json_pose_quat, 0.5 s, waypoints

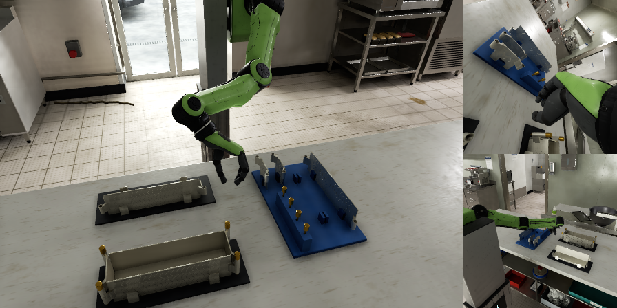R -197 -705 140, -6 -39 -92, 97 -25 4, 21, tips 15 29 124, 21 65 126, 4 65 125, -13 65 121. Base. Camera -352 -1343 712, 19 78 -60, 97 -24 0
{"arm": {"position": [-0.197, -0.705, 0.140], "rotation": [0.140, 0.777, 0.596, -0.148], "gripper": 0.021, "thumb": [0.015, 0.029, 0.124], "index": [0.021, 0.065, 0.126], "middle": [0.004, 0.065, 0.125], "ring": [-0.013, 0.065, 0.121]}, "base": [0.000, 0.000, 0.000]}

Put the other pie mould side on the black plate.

{"arm": {"rotation": [0.138, 0.777, 0.595, -0.150]}, "base": [0.084, 0.010, 0.244]}
